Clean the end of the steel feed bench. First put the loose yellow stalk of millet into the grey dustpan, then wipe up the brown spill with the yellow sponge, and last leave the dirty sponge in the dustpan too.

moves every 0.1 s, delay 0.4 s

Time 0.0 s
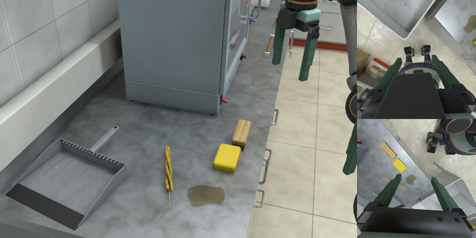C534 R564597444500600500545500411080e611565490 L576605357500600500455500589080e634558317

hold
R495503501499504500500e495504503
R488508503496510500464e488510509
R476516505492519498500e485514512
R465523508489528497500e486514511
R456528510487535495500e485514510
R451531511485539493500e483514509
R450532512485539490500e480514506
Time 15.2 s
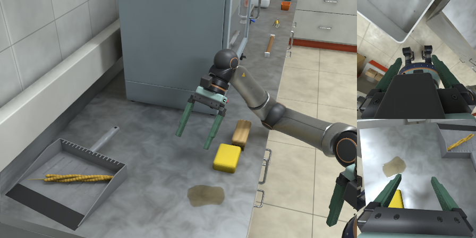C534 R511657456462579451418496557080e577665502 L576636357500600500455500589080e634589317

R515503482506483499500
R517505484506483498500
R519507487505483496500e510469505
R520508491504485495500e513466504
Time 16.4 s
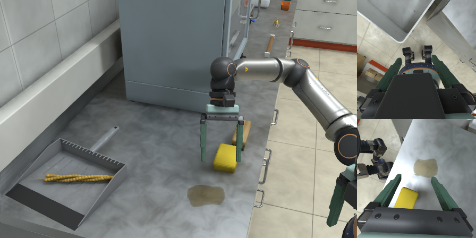C534 R531663444501587450400501500080e592627506 L576636357500600500455500589080e634589317

R506497521492509501500e529482496
R504496522492510502500e528485495
R503496521492510503500e525488495
R502495520493510503500e523490495
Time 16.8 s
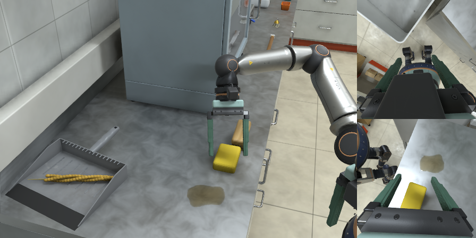C534 R536662451499581441400505507080e605617505 L576636357500600500455500589080e634589317

R502495519495509503500e520492495
R502496517496508503500e517494495
R501497513497507503500e513496496
R500498508498504502500e508497498
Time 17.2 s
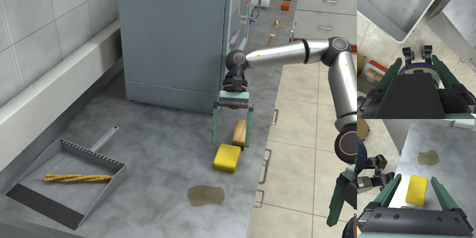C534 R538660460487573433402502522080e617612503 L576636357500600500455500589080e634589317

R500499504
R500500502500501500500
L500500500
hold
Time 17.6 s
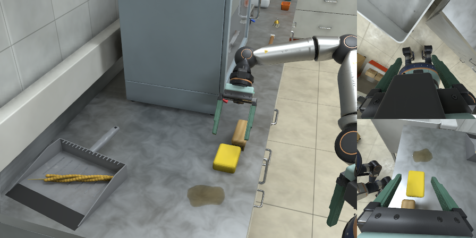C534 R538659466477568431405500531080e623610502 L576636357500600500455500589080e634589317

hold
R500508498e499508505
R500517497500499500500e498515509
R499522497e497514508
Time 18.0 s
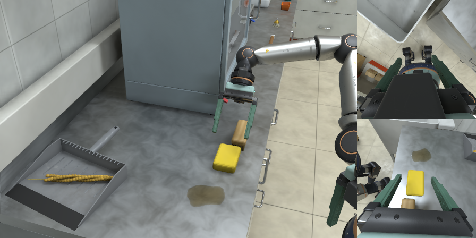C534 R538659466477568431405500532080e623610502 L576636357500600500455500589080e634589317

R499523498500499500500
R500524497
R499523497500499500500
R499520497
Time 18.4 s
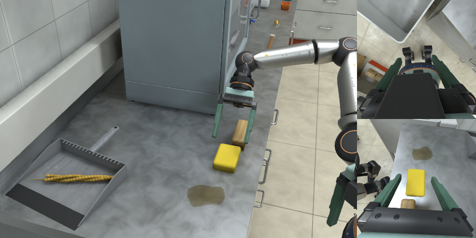C534 R538665465477568430405500531080e622614504 L576636357500600500455500589080e634589317

R500517497
R500510498
hold
hold
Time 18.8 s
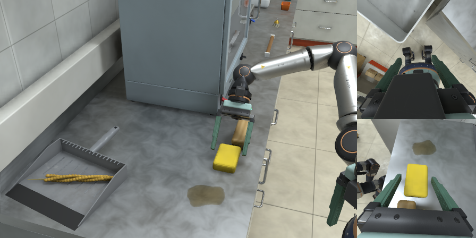C534 R537675464478568430404500530080e620617506 L576636357500600500455500589080e634589317

R500500500500500500462
hold
hold
hold
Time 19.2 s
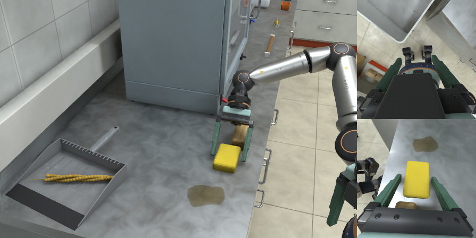C534 R537677464478568430404500530080e620618507 L576636357500600500455500589080e634589317

hold
hold
hold
hold
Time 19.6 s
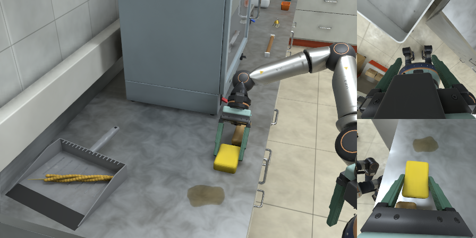C534 R537677464478568430404500530049e620618507 L576636357500600500455500589080e634589317

hold
hold
R498492495501502500500
R497484488501503500500
